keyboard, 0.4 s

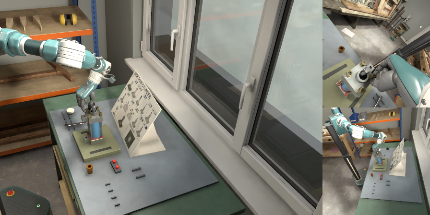R -313 915 1320, -4 100 -2, -68 -5 -73, 4, tips 17 34 124, 16 61 126, 6 45 69, -10 42 62, -21 41 56. Base. Camera 1920, 3 56 83, 100 -6 0

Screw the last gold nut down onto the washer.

> x2 thumb -14 5 0 index 12 -5 0
